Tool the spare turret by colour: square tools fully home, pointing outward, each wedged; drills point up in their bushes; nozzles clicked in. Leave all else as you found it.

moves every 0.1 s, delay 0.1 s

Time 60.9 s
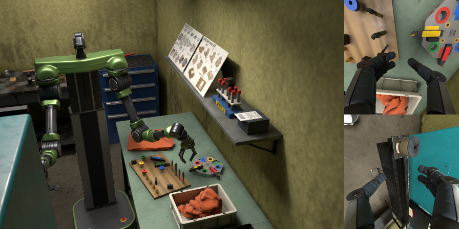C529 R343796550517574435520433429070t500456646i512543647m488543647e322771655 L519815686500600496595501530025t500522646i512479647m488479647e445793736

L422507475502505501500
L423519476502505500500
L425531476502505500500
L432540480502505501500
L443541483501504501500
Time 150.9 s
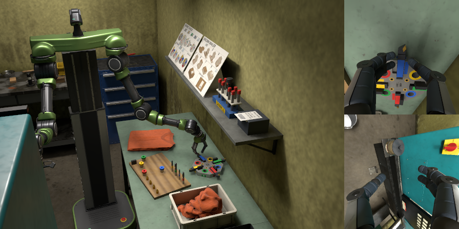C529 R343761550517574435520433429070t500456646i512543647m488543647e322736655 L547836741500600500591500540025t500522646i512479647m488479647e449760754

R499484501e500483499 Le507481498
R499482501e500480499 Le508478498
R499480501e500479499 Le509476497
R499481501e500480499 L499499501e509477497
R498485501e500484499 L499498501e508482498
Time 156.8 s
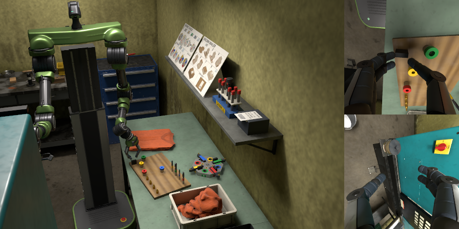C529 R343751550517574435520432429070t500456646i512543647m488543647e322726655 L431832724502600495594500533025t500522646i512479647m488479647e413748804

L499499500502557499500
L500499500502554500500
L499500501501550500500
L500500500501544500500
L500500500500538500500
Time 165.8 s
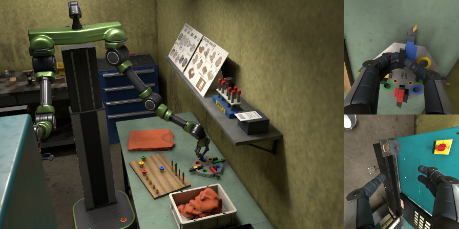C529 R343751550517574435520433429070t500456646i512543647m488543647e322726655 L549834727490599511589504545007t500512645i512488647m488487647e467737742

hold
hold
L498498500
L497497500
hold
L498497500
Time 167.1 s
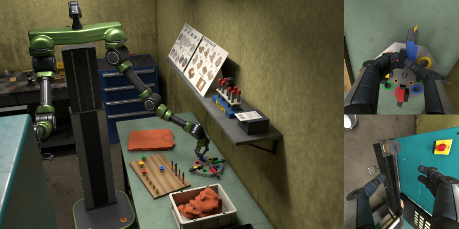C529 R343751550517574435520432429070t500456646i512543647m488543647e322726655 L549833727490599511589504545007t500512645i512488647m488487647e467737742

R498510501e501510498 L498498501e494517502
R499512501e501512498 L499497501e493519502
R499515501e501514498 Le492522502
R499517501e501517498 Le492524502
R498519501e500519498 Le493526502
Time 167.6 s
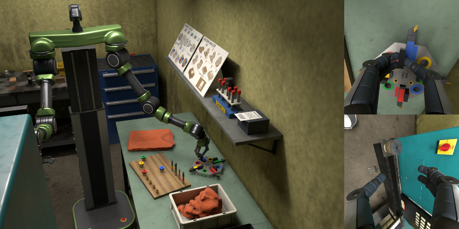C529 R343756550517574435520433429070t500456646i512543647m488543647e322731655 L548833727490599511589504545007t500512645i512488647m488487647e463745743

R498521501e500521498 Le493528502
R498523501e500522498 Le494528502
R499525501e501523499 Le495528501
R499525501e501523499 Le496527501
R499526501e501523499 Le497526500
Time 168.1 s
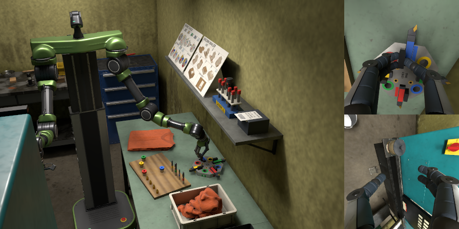C529 R343766550517574435520432429070t500456646i512543647m488543647e322741655 L548833727490599511589504545007t500512645i512488647m488487647e460758744

R499526501e500523499 Le498525500
R498526501e500523499 Le499525500
R498525501e500523499 Le500525500
R498524501e500523499 Le500525499
R499522501e501523498 Le501524499
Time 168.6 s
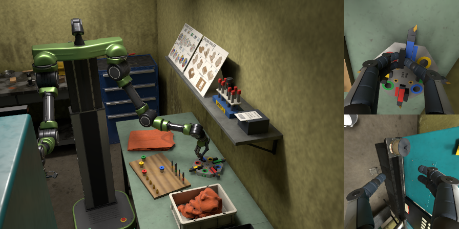C529 R343778550517574435520433429070t500456646i512543647m488543647e322752655 L549833727490599511589504545007t500512645i512488647m488487647e458770745

R499520501e501522498 Le501524499
R499518501e501521497 Le502522499
R499516501e501518498 Le502519498
R499513501e501514498 Le503514498
R499511501e500510498 Le502510498
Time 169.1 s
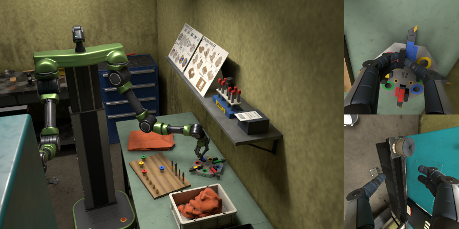C529 R343787550517574435520433429070t500456646i512543647m488543647e322762655 L548833727490599511589504545007t500512645i512488647m488487647e458780745

R498508501e500507499
R498505501 L498500501t500487495i500513494
hold
hold
L499499500
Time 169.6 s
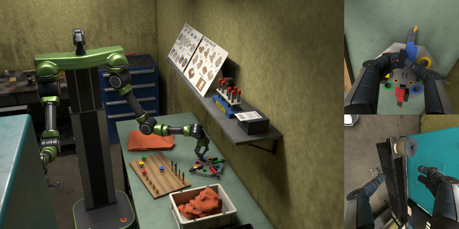C529 R343791550517574435520432429070t500456646i512543647m488543647e322766655 L548833727490599511589504545007t500513645i512488647m488487647e458784745

hold
hold
hold
L499500501
L499502501
L500504501500501501500
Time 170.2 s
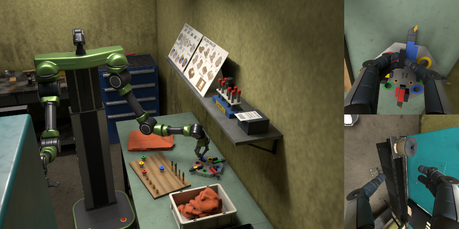C529 R343791550517574435520433429070t500456646i512543647m488543647e322766655 L548833727490599511589504545007t500513645i512488646m488488647e458784745

L500505501
L500505501
L500505501
L500505501
L499504501
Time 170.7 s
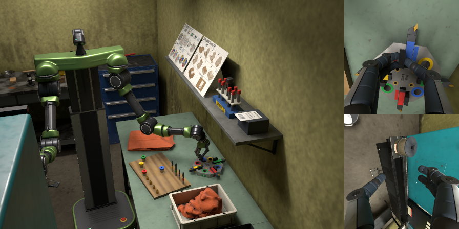C529 R343791550517574435520433429070t500456646i512543647m488543647e322766655 L549836727489599511590505544007t500513645i512488646m488488647e458783745

L500503500
L500502499499500499500
hold
L500501499498500499500
L499501500496500498500
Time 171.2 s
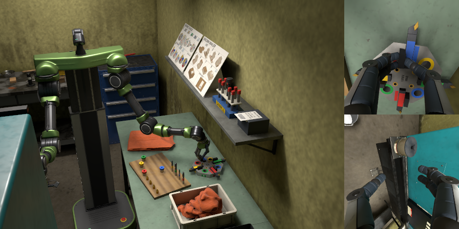C529 R343791550517574435520432429070t500456646i512543647m488543647e322766655 L549837727490599511590505544007t500513646i512488646m488488647e458783745

L499502501494500497500
L498502502492500496500
L498503503492500497500
L497504503494500497500
L498504503495500498500
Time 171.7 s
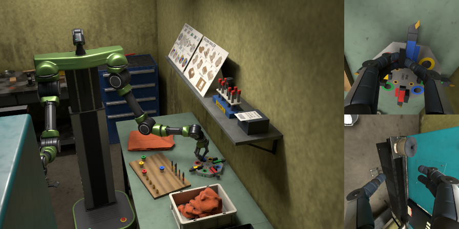C529 R343791550517574435520432429070t500456646i512543647m488543647e322766655 L549838727494600501590505544007t500513646i512488646m488488647e455785748

L498506503i500511496m500514493
L498507503
L498507502
hold
hold
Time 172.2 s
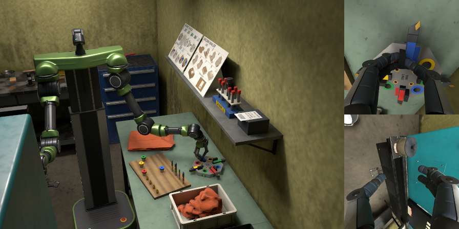C529 R343791550517574435520432429070t500456646i512543647m488543647e322766655 L549839728496600498590505543007t500513646i512488646m488488646e454787749

L498502501501500498500t500487495m500512496
L498499500502500496500t500494498i500505498m500505498
L499496500502500496500t500501500i500499500m500499500
R500499501 L499493501t500502500i500498500m500498500
L500489501t500502500i500497500m500497500
L501486502
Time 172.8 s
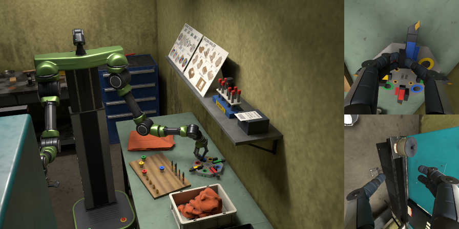C529 R343791550517574435520433429070t500456646i512543647m488543647e322766655 L549838728499600500590501543011t500515646i512487646m488486646e451788749

L504489504t500501500
L506494505t500502499i500499500
L507499506i500499500
L507501505
L504504503i500499500m500499500
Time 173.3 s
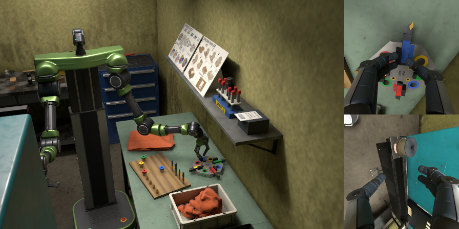C529 R343791550517574435520432429070t500456646i512543647m488543647e322766655 L551835729500600500590500544015t500517645i512485646m488485646e453787749

L501506502
L498509501i500499501m500499501
L496513501
L495517501i500497502m500497502
L494521501
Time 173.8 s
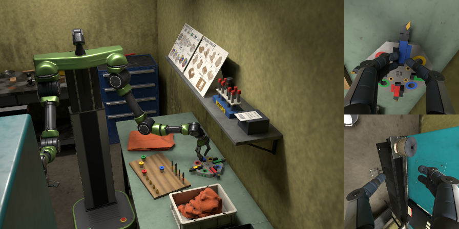C529 R343791550517574435520432429070t500456646i512543647m488543647e322765655 L552836730500600499590500543014t500518645i512487645m488487645e454786749

L494524502i500494503m500494503
L494526502i500492504m500492504
L495526503i500489506m500489506
L496526503i500487507m500487507
Li500485508m500485508
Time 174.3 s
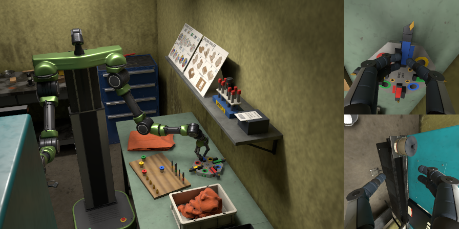C529 R342791550517574435519432429070t500456646i512543647m488543647e322765655 L550837729501600499590499543009t500518645i512491642m488491642e453787749

Li500484508m500484508
Li500482509m500482509
L496523503i500481509m500481509
Li500480509m500480509
Li500479508m500479508
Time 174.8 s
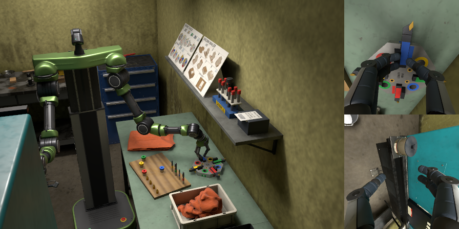C529 R342791550517574435519432429070t500456646i512543647m488543647e322765655 L551837730501600499590499543011t500518645i512489644m488489644e454787749

Li500478508m500478507
L495524503i500477507m500478507
L497518502i500476507m500477507
L499510502i500475507m500476507
L500501501i500475507m500476506
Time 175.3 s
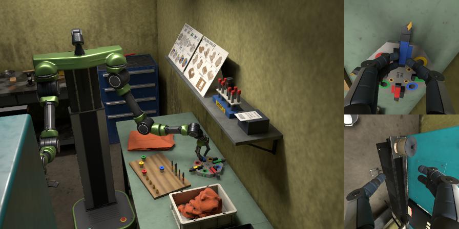C529 R342791550517574435520432429070t500456646i512543647m488543647e322765655 L552836730501600499590500543014t500518645i512486646m488486646e454786749

L500495501
L499495500
Li500505498m500505498
L498495501i500517495m500516496
Li500518495m500517496
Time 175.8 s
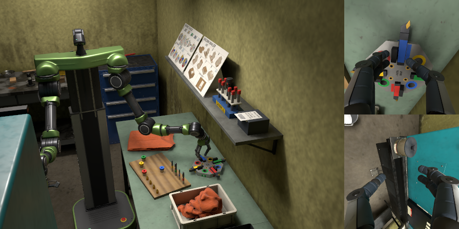C529 R343791550517574435520433429070t500456646i512543647m488543647e322766655 L552835730499600500590501543035t500518645i512465652m488466651e455786749

Lm500511497
hold
Li500502499
hold
hold
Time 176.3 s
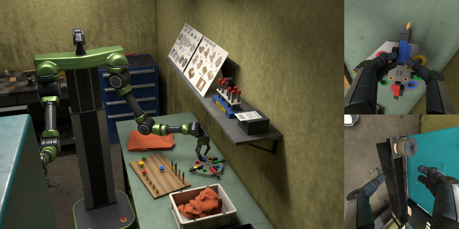C529 R343791550517574435520433429070t500456646i512543647m488543647e322766655 L552835730500600500590500543018t500518645i512483647m488483647e454786749

hold
hold
hold
L500500501
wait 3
L496494501t500505500i500495500m500496499
L490489501t500511500i500489500m500490499
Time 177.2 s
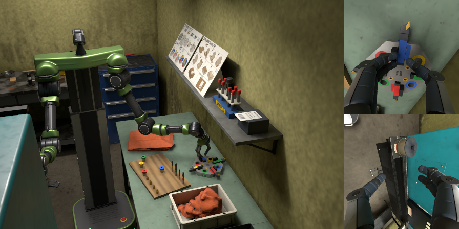C529 R343791550517574435520433429070t500456646i512543647m488543647e322766655 L552835730500600500590500543017t500518645i512483646m488483647e454786749

L476489501m500490500
L461492502
L444495502
L432497503
L424499503
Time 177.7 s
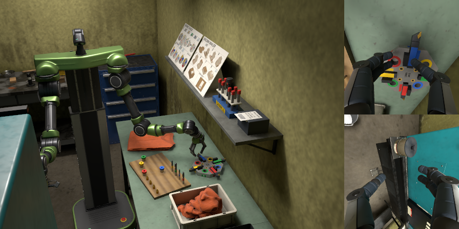C529 R343791550517574435520433429070t500456646i512543647m488543647e322766655 L540831730500600500590500543038t500529645i512473647m488473647e444791752

L421499501
L417500494
L413500487500499501500
L409500483
L408500483
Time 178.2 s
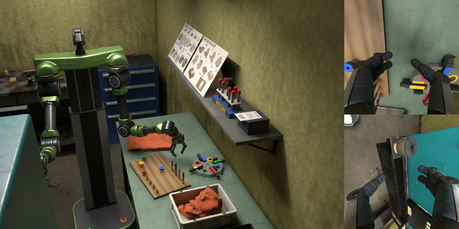C529 R343791550517574435520433429070t500456646i512543647m488543647e322766655 L505831729501600500590500544039t500529645i512472647m488473647e415797761

L408500486
L410500491
L413500497
L419501502
L433501508
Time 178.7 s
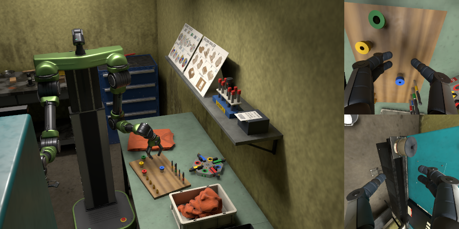C529 R343791550517574435520433429070t500456646i512543647m488543647e322765655 L464831723501600500590499544039t500529645i512472647m488473647e398793783

L451501514
L478504523
L500508529
L508507523
L505504513
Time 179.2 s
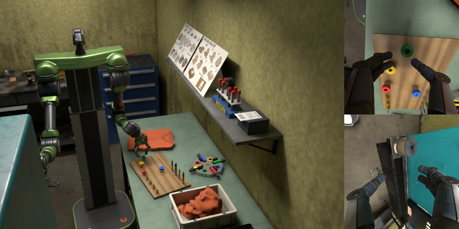C529 R343791550517574435520433429070t500456646i512543647m488543647e322765655 L446832731500600500590500544039t500529645i512472647m488473647e396787801

hold
hold
hold
hold
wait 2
L501500501
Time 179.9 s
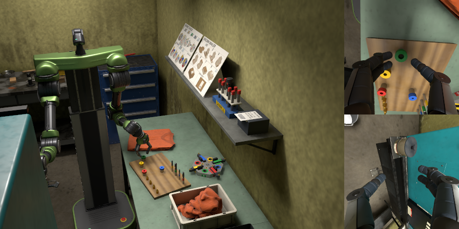C529 R343791550517574435520433429070t500456646i512543647m488543647e322765655 L448833734500600500590500544039t500529645i512472647m488473647e392786802

hold
hold
hold
L500503501
L500507501
L500511501
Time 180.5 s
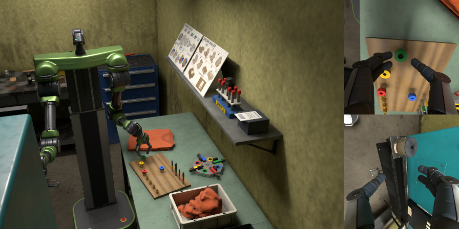C529 R343791550517574435520433429070t500456646i512543647m488543647e322765655 L448833734500600500590500544039t500529645i512472647m488473647e392786802

L500513501
L500512501
L500510501
hold
hold
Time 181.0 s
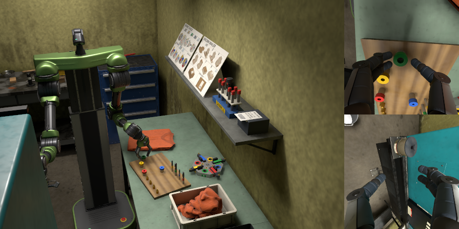C529 R343791550517574435520433429070t500456646i512543647m488543647e322765655 L448838734500600500590500544039t500529645i512472647m488473647e392786802

hold
L500500501
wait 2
Lt500496500i500505500m500505500
hold
Lt500496500i500505500m500505500
Lt500496500i500505500m500505500
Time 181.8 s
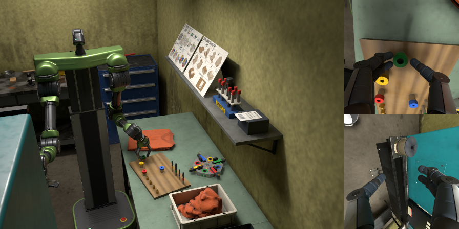C529 R343791550517574435520433429070t500456646i512543647m488543647e322765655 L448839734500600500590500544035t500527645i512474647m488475647e392786802

Lt500496500i500505500m500505500
Lt500496500i500505500m500505500
Lt500501500i500501500m500505500
L500499500t500494498i500506498m500505498
L500496495t500485495i500511496m500510496
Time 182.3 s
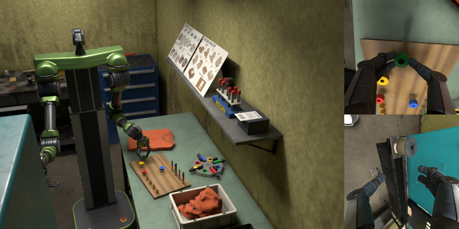C529 R343791550517574435520433429070t500456646i512543647m488543647e322765655 L448839734500600500590500544025t500523645i512480647m488481647e392786802

L502491489500499499500t500478491i500516494m500515494
L514478483500497499500
L531466480500496500500i500517494m500516494
L552459479500494500500
L568460481500493500500t500481493
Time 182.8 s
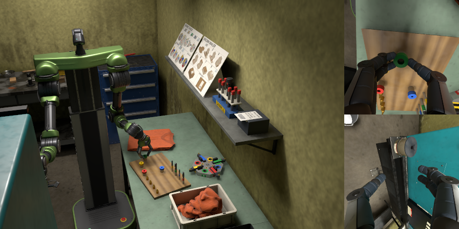C529 R343791550517574435520432429070t500456646i512543647m488543647e322765655 L453833728500600500588500547021t500520644i512481646m488482646e395790795

L579470484500492500500
L584482486500492500500
L583491484501491500500
L580496480501491499500
L577499476501491498500
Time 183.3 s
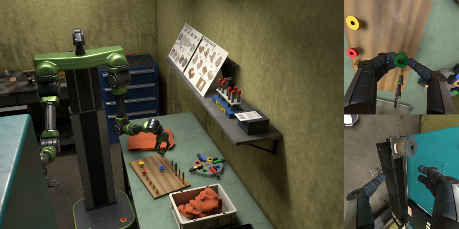C529 R343791550517574435520433429070t500456646i512543647m488543647e322765655 L486821720499600500582501557021t500520644i512481646m488482646e412797763

L575500475502492497500
L575500474502492497500
L575499474503492496500
L575500473503491496500
L574501473503492495500
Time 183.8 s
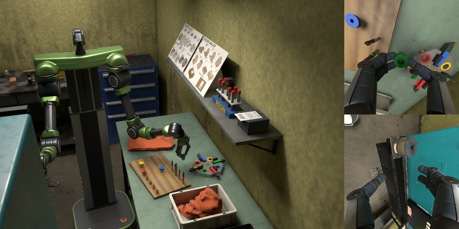C529 R343791550517574435520433429070t500456646i512543647m488543647e322766655 L520821709501600503574497567021t500520644i512481646m488482646e440791744

L568508475503492495500
L559517478503493495500
L543528484502495496500
L526534489502497497500
L511529494501499497500
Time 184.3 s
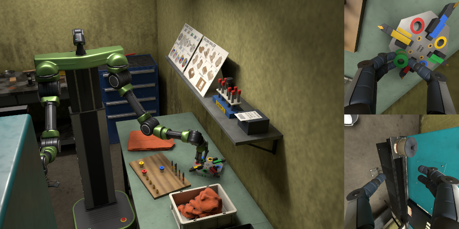C529 R343791550517574435520433429070t500456646i512543647m488543647e322766655 L550826698506599509565489575021t500520644i512481646m488482646e463775729

L503520497
L499509499
L498503500
hold
hold
